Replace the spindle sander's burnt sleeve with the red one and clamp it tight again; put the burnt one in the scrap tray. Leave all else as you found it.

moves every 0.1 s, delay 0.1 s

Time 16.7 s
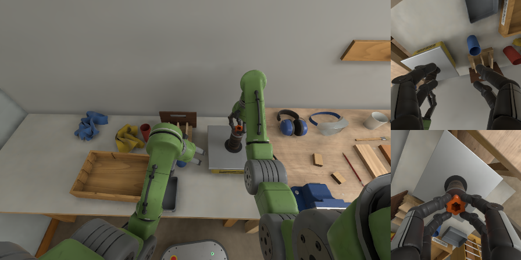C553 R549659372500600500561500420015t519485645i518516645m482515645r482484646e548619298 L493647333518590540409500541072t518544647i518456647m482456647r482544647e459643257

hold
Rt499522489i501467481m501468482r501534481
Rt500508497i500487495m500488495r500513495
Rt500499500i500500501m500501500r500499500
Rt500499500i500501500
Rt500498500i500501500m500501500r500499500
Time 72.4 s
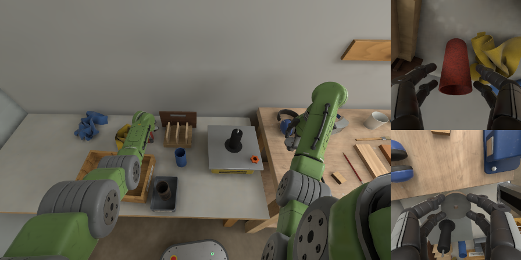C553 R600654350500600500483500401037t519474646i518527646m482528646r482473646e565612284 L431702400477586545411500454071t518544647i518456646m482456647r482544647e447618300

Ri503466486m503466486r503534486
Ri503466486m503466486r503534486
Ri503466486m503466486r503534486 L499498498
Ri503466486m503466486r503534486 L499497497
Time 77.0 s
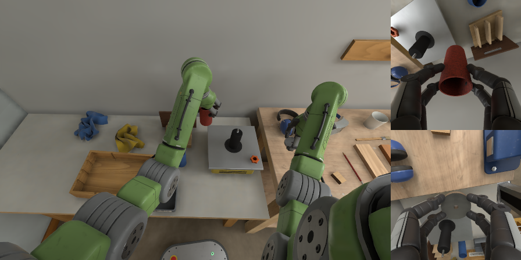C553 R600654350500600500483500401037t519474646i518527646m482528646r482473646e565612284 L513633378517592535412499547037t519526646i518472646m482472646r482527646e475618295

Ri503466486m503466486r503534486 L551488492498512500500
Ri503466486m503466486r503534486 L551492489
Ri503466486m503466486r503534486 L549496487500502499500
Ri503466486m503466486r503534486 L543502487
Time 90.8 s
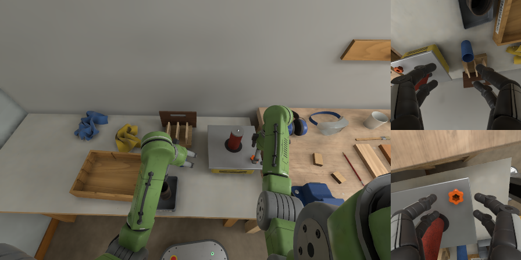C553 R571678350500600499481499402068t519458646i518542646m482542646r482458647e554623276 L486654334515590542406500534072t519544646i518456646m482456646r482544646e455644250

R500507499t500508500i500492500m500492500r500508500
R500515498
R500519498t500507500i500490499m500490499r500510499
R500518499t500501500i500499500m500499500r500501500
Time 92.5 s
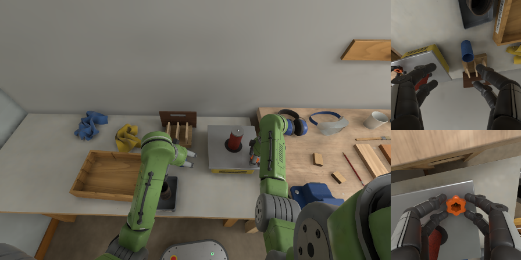C553 R571690350500600499481499402030t519477646i518523646m482523647r482478647e553627275 L486654334515590542406500534072t519544646i518456646m482456646r482544646e455644250

Rt500505500i500496500m500495500r500505500
Rt500505500i500496500m500495500r500505500
Rt500505500i500496500m500495500r500505500
R499498499t500499500i500495500m500500499r500501500
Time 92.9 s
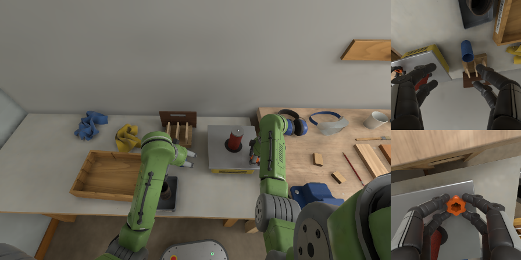C553 R571690350500600499481500402020t519483647i518519647m482519647r482482647e554627275 L486654334515590542406500534072t519544646i518456646m482456646r482544646e455644250

R499491499t500508497i500488496m500487495r500513495
R500480499t500517492i500476489m500474488r500525488
R500469499501497500500t500526487i500467481m500465481r500536479
R499462499500492500500t500523488m500467482r500535480
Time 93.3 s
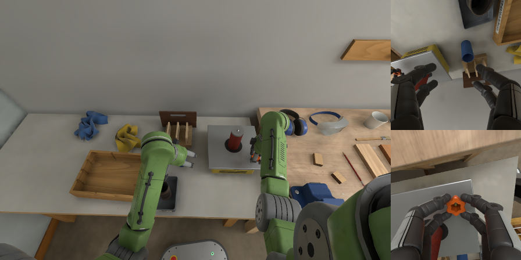C553 R571684350501600500481500402014t519485646i518516646m482515645r482484646e553626275 L486654334515590542406500534072t519544646i518456646m482456646r482544646e454644250

R499457499500487500500t500520490m500470484
R499454499500483500500
R499454499499481500500t499519490
R498456501499480501500
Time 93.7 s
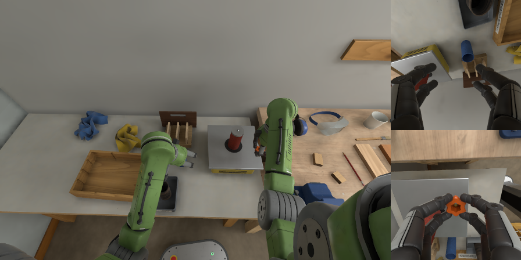C553 R571667350501600501501501400012t520487645i518516645m482514645r482484646e554620276 L486654334515590542406500534072t519544646i518456646m482456646r482544646e455644250

R495461505499481501500
R491467509500481500500
R484476515500481500500
R478484520499480500500
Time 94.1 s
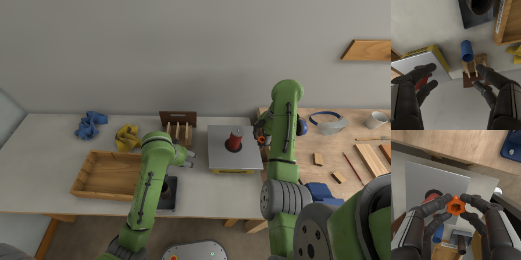C553 R568652353500600501528500404014t519486645i518516645m482515646r482484646e554612280 L486654334515590542406500534072t519544646i518456646m482456646r482544646e454644250

R473491526499480500500
R470496529500481500500
R471499528501483500500
R473500525501485500500
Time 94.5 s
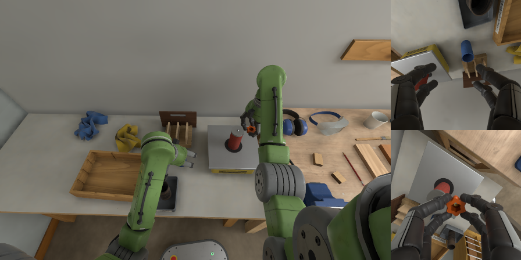C553 R557649364501600499554499416014t520485645i518516645m482516646r482484646e551609290 L486654334515590542406500534072t519544646i518456646m482456646r482544646e455644250

R479503518501488501500
R486508511501492501500
R493512505501496500500
R497512502t498522489i501469483m501468482r501534481e499513503
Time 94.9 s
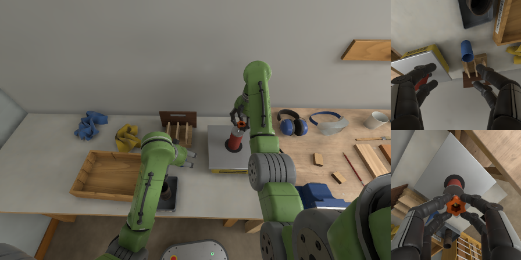C553 R549651372500600499566499425014t520485645i518516645m482516646r482484646e549609297 L486654334515590542406500534072t519544646i518456646m482456646r482544646e455644249

R499508500 Le500499502
R499502499501500500500
hold
R500500498
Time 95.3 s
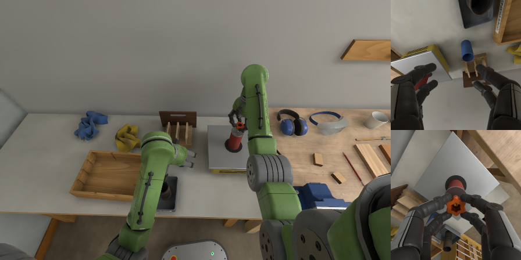C553 R549654372500600500567500425014t519485645i518516645m482516646r482484646e548612298 L486654334515590542406500534072t519544646i518456646m482456646r482544646e455644249

R500499499
R500501499
R500503499
R500504499
R500504499
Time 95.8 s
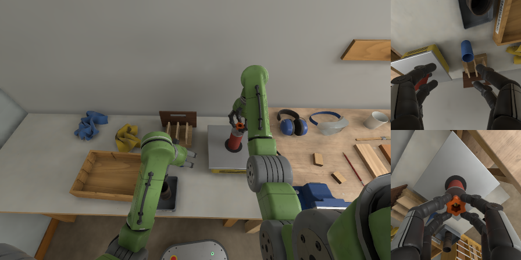C553 R549655372500600500567500425014t519485645i518516645m482516646r482484646e548612298 L486654334515590542406500534072t519544646i518456646m482456646r482544646e455644249

R499504499
R499503498
R500504498
R500504499
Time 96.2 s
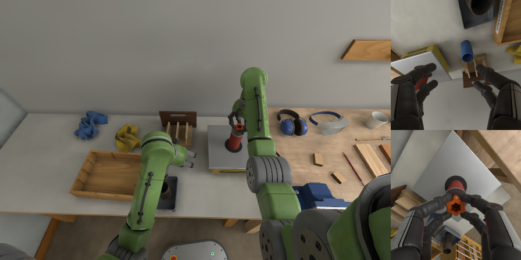C553 R549657372500600500567500425015t519485645i518516645m482516646r482484646e548613297 L486654334515590542406500534072t519544646i518456646m482456646r482544646e455644249

hold
R500501499i501469483m501467482r501534481
Ri501469483m501467482r501534481
Ri501469483m501467482r501534481
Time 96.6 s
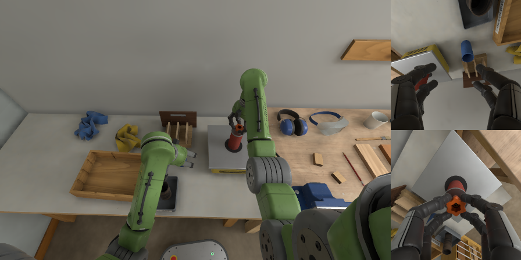C553 R549658373500600500567500425014t519485645i518516645m482516646r482484646e548614298 L486654334515590542406500534072t519544646i518456646m482456646r482544646e455644250

R500501499500502500500i501469483m501467482r501534481
R500501499500520500500i501469483m501467482r501534481
R500501499500541500500i501469483m501467482r501533481
R500501499500553500500i501469483m501467482r501533481
R500501499500557500500i502469483m502467482r501533481
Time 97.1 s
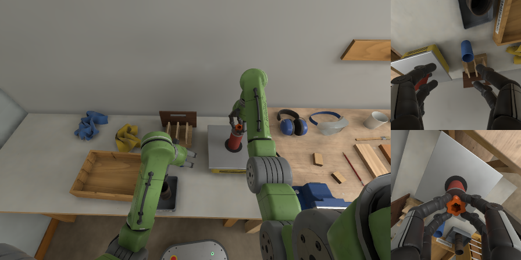C553 R549658373500600500544500410015t519485645i518516645m482516646r482484646e548613297 L486654334515590542406500534072t519544646i518456646m482456646r482544646e455644250

R500501499500557500500i502469483m502467482r502533481
R500501499500556500500i502469484m502467482r502533482
R500501499500556500500i502469483m502467482r502533482
R500501499500557500500i502469483m502467482r502533482
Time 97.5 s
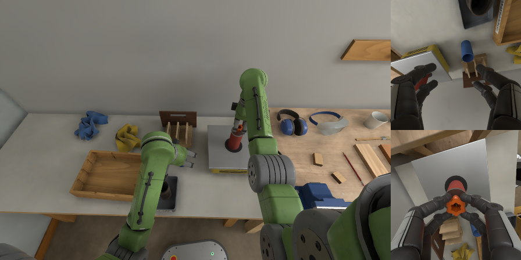C553 R549658373500600500465500406015t519485645i518516645m482516646r482485646e548608297 L486654334515590542406500534072t519544646i518456646m482456646r482544646e455644250

R500501499500557500500i502469483m502467482r502533482e501494501
R500501499500557501500i502469483m502467482r502533482
R500501499500556501500i502469483m502467482r502533482
R500501499500556500500i502469483m502467482r502533482
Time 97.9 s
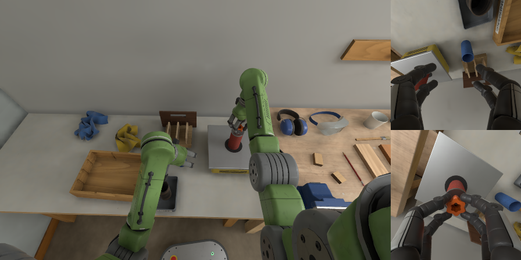C553 R549658373500600500408500461015t519485645i518516645m482516646r482484646e548605296 L486654334515590542406500534072t519544646i518456646m482456646r482544646e455644250

R501501499500557500500i502469483m502467482r502533482
R501501499500557500500i502469483m502467482r502533482
R501501499500557500500i502469483m502467482r502533482
R501501499500557500500i502469483m502467482r502533482e500496501
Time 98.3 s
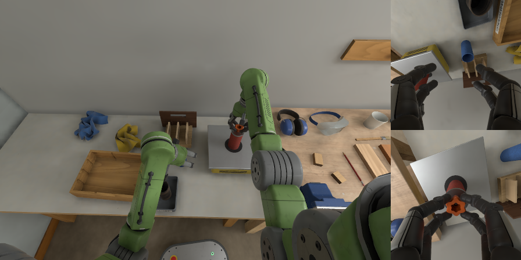C553 R549658373500600500408500539015t519485645i518516645m482516646r482484646e549601296 L486654334515590542406500534072t519544646i518456646m482456646r482544646e455644250

R501501499500557500500i502469484m502467482r502533482
R501501499500557500500i502469483m502467482r502533482e500501501
R501501499500557500500i502469483m502467482r502533482e500503501
R501501499500556500500i502469483m502467482r502533482
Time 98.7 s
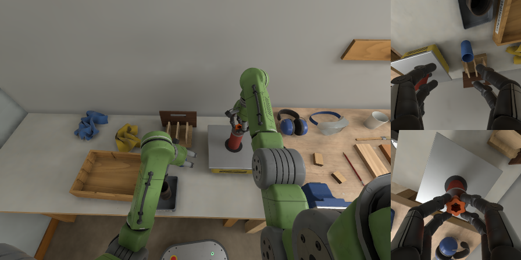C553 R549657373500600500465500594015t519485645i518516645m482516646r482484646e549599295 L486654334515590542406500534072t519544646i518456646m482456646r482544646e455644250

R501501499500556500500i502469484m502467482r502533482e500500500
R501501499500557500500i502469484m502467482r502533482 Le500497499
R501501499500557500500i502469484m502467482r502533482e500502500
R501501499500557500500i502469483m502467482r502533482
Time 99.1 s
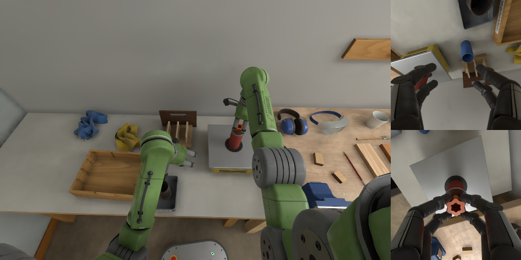C553 R549657373500600500543500590015t519485645i518516645m482516646r482484646e549598295 L486653334515590542406500534072t519544646i518456646m482456646r482544646e455643250

R500501499500556500500i502469484m502467482r502533482e500505500
R500501499500556500500i502469483m502467482r502533482 Le500496499
R500501499500556500500i502469484m502467482r502533482e500503500
R500501499500554500500i502469483m502467482r502533482
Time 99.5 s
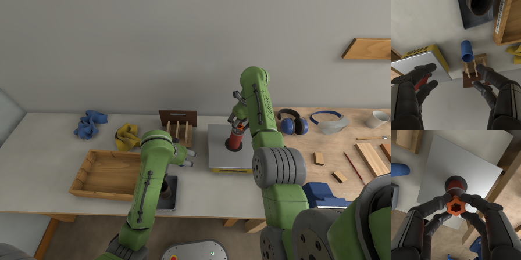C553 R549657373500600500595500531015t519485645i518516645m482516646r482484646e548598295 L486653334515590542406500534072t519544646i518456646m482456646r482544646e455643250

R500501498500536500500i502469484m502467482r502533482
Ri502469483m502467482r502533482
R500501499500503499500i502469483m502467482r502533482
Ri503469483m502467482r502533482
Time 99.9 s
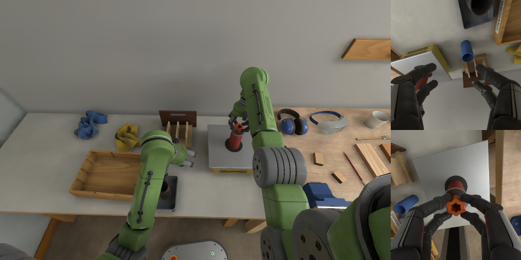C553 R549657372500600500598500479015t519485645i518516645m482516646r482484646e548597295 L486653334515590542406500534072t519544646i518456646m482456646r482544646e455643250

R500501499500499500500i503469483m503467482r503533482
Rt498522490i503469483m503467482r503533482
Ri503469483m503467482r503533482
Rt499518492i502474487m502473486r502527486
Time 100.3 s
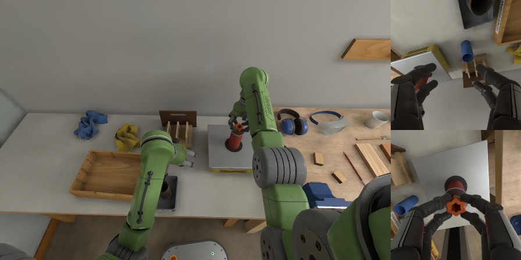C553 R549657373500600500598500479016t519484646i518516646m482517646r482484646e548597295 L486653334515590542406500534072t519544646i518456646m482456646r482544646e455643250

Rt499507497i501490496m501489496r501511496
Rt500499500i500501500m500500501r500500501
Rt500499500m500501500r500499500
Rt500498500i500501500m500501500r500499500
Rt500498500i500502500m500502500r500498500
Rt500495500i500505500m500505500r500495500
Rt499490501i500510501m500510500r500490500
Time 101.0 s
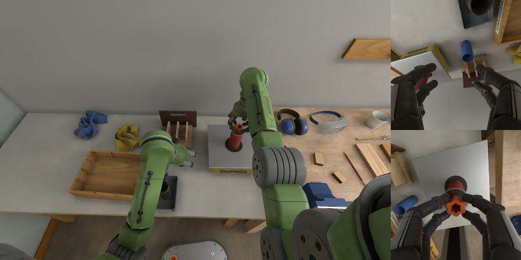C553 R549657372500600500598500479021t519481646i518519646m482519647r482481646e548597295 L486653334515590542406500534072t519544646i518456646m482456646r482544646e455643250

R500499498t499492501i500508501
Rm500505500r500495500
R500499498500498500500
R499499499500480500500e500510502
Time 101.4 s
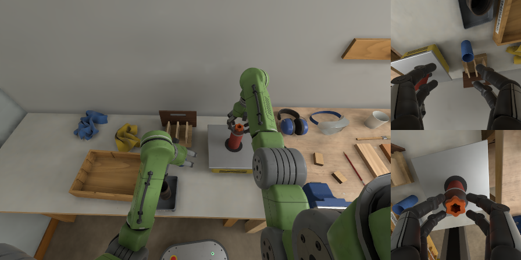C553 R549657372500600500598500480038t519473647i518527647m482528647r482472647e548597295 L486653334515590542406500534072t519544646i518456646m482456646r482544646e455643250

R499499499500459500500 Le500500501
R499499499500447500500
R500498499500445500500
R500500498500444500500
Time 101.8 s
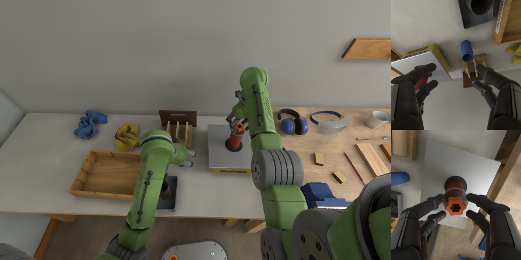C553 R549657372500600500593500537038t519473647i518527647m482528647r482472647e548600295 L486653334515590541406500534072t519544646i518456646m482456646r482544646e455643250

R500499499500444500500
R500499499500444500500
R499499499500445500500e500511503
R500499499500445500500 Le500500501
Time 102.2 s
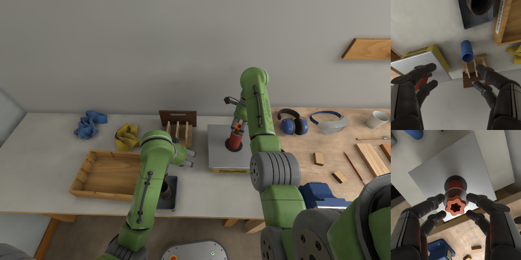C553 R549657372500600500537500593038t519473647i518527647m482528647r482472647e548604295 L486653334515590542406500534072t519544646i518456646m482456646r482544646e455643250

R500499499500444500500
R500498499500444500500
R499499498500445500500
R499498499500445500500e500511504
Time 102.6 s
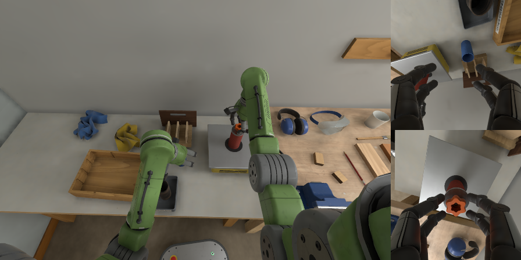C553 R549656372500600500459500591038t519473647i518527647m482528647r482472647e548607296 L486652334515590542406500534072t519544646i518456646m482456646r482544646e455643250

R499499499500444500500 Le500500501
R500499499500444500500
R500498499500445500500
R500500498500445500500
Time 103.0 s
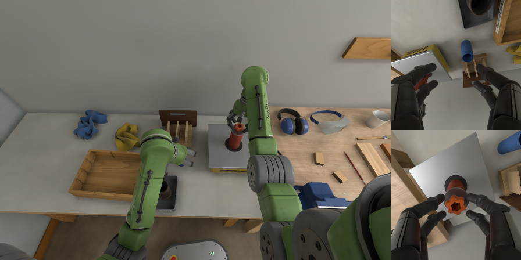C553 R549656372500600500406500533038t519473647i518527647m482528647r482472647e548611297 L486652334515590542406500534072t519544646i518456646m482456646r482544646e455642250

R500499499500444500500
R500499499500444500500
R499499499500445500500
R499499499500445500500
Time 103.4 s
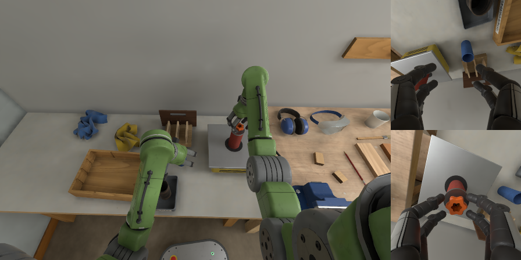C553 R549656372500600500411499455038t519473647i518527647m482528647r482472647e548614298 L486652334515590542406500534072t519544646i518456646m482456646r482544646e455642250

R499498499500445500500e499500501
R500498499501444500500
R499499498501444500500e500500499
R500500498500445500500 Le501502503
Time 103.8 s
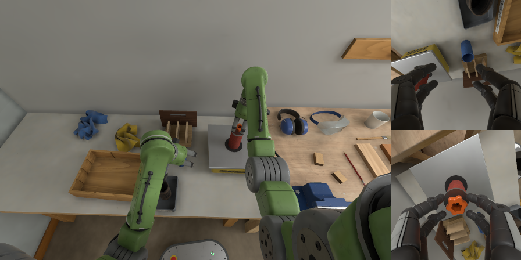C553 R549656372500600500471500404038t519473647i518527647m482528647r482472647e548616298 L486653334515590542406500535072t519544646i518456646m482456646r482544646e455642250

R499499498500447500500e500500501
R500499499500464500500
hold
hold
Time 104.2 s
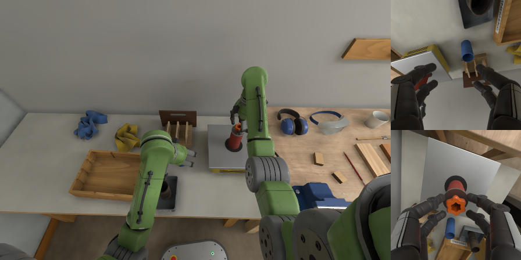C553 R549656372500600499531499405038t519473647i518527647m482528647r482472647e548616299 L486653334515590542406500534072t519544646i518456646m482456646r482544646e455643250

hold
Rt500503500i500498500m500498500r500502500
Rt500505500i500495500m500495500r500505500
Rt500505500
Rt500505500i500495500m500495500r500505500
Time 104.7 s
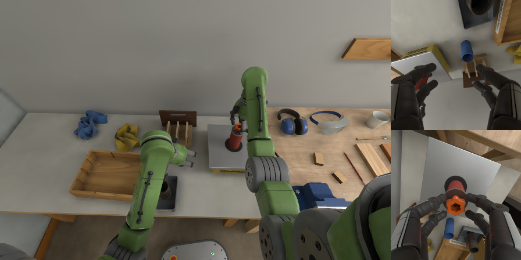C553 R549656372500600500531500405032t519476647i518525647m482525647r482475647e548616299 L486653334515590542406500534072t519544646i518456646m482456646r482544646e455643250

Rt500505500i500495500m500495500r500505500
Rt500505500i500495500m500495500r500505500
Rt500505500i500495500m500495500r500505500
Rt500505500i500495500m500495500r500505500
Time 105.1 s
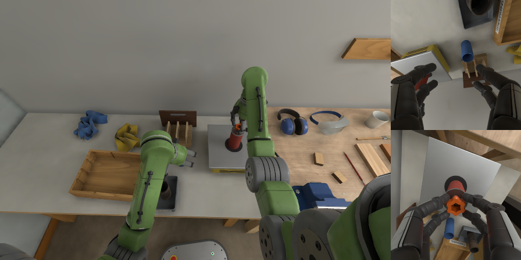C553 R549656372500600500531500405021t519482647i518519647m482520647r482480647e548616299 L486653334515590542406500534072t519544646i518456646m482456646r482544646e455643250

R499499499500502500500t500500499i500495500m500499500r500501500
R499500498500520500500t500505498i500493498m500493498r500507498
R499500498500541500500t500514494i500480491m500479491r500520492
R499499499500553500500t500524489i500470483m500467483r500531484
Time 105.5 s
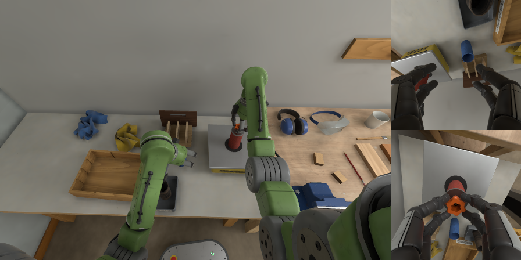C553 R549656372500600500512500401018t519482647i518516647m482519647r482482647e548616298 L486653334515590542406500534072t519544646i518456646m482456646r482544646e455643250

R499499499500555499500t500526487i500467481m500466481r500534481
R499499499500555499500
R500498499500556500500t499524488r500532483
R500498499501556500500
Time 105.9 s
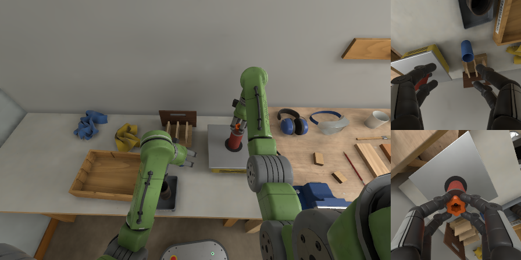C553 R549657372500600499438500422014t519485646i518515646m482517646r482484646e548612297 L486653334515590542406500534072t519544646i518456646m482456646r482544646e455643250

R500498499501556500500e500494499
R500498500500555500500
R500498500500555500500
R500498500500556500500
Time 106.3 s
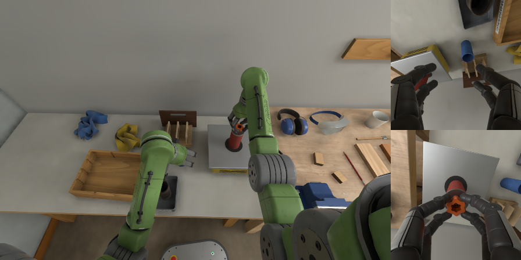C553 R549657372500600499400500491014t519485646i518515646m482517646r482484646e548609297 L486653334515590542406500534072t519544646i518456646m482456646r482544646e455643250

R500498500500556500500
R500498500500556500500
R500498500500556500500
R501498500500556500500
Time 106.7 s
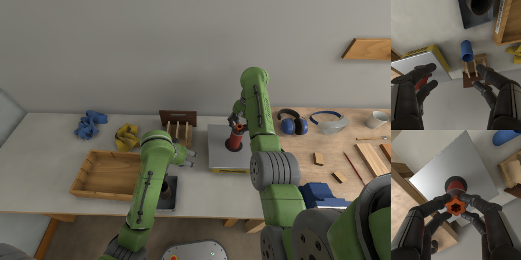C553 R549657372500600499425500566014t519485646i518515646m482517646r482484646e548604296 L486653334515590542406500534072t519544646i518456646m482456646r482544646e455643250

R501498500500556500500e500493500
R501498500500555499500
R501498500500555499500
R501498499501556500500e500496499
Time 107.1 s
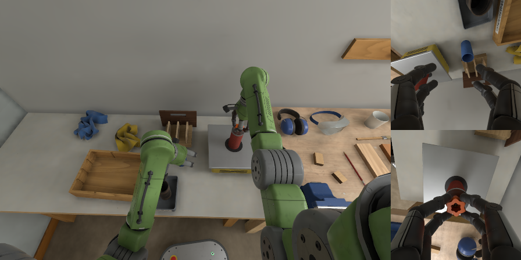C553 R549657372500600499495501600014t519485646i518515646m482517646r482484646e549600296 L486653334515590542406500534072t519544646i518456646m482456646r482544646e455643250

R501498499501556500500
R501498499500556500500e500501501
R501498499500556500500
R501498499500556500500e500502501
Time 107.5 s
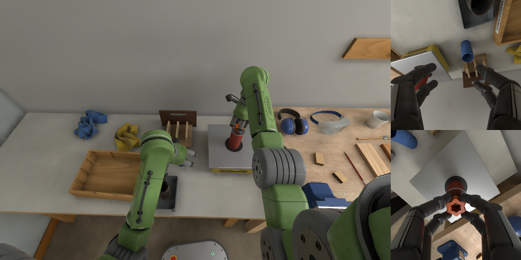C553 R549656372500600500569500573014t519485646i518515646m482517646r482484646e548598295 L486652334515590542406500534072t519544646i518456646m482456646r482544646e455642250

R501498499500556499500
R501498498500555499500e500502502
R501498498500553500500 Le500497500
R501498498500536500500e500499501
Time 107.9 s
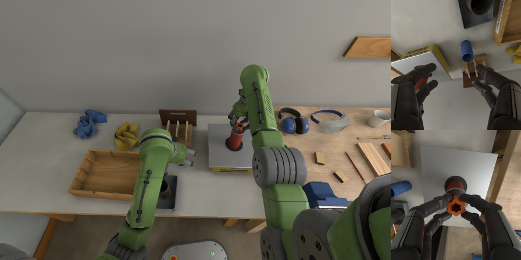C553 R549655372500600500600500501014t519485646i518515646m482517646r482484646e548597295 L486651334515590542406500534072t519544646i518456646m482456646r482544646e455642250

hold
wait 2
Rt499519491i501473486m501473487r501526487
R500498498500500500500t500507497i500489496m500489496r500511496
Rt500499500i500501500m500501500r500500501
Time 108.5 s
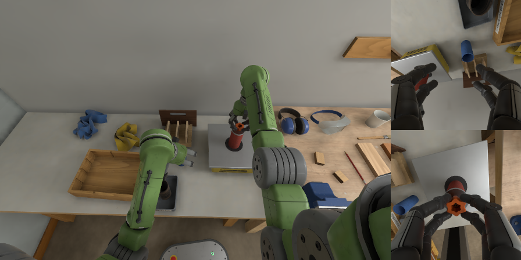C553 R549655372500600500598500479014t519485646i518515646m482517646r482484646e548597295 L486651334515590542406500534072t519544646i518456646m482456646r482544646e455642250

Rt500499500r500499500
Rt500499500i500502500m500502500r500499500
Rt500499500i500502500m500502500r500499499
Rt500496500i500506500m500505500r500496500
Rt499490500i500511500m500509500r500490500
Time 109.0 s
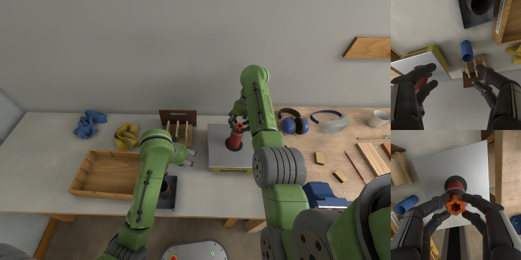C553 R549655372500600500598500479020t519482647i518518646m482519646r482481647e548597295 L486651334515590542406500534072t519544646i518456646m482456646r482544646e455642250

Rt499490500i500509500m500507500
Rt499494500i500505500r500494500
Rt500499500r500499500
hold
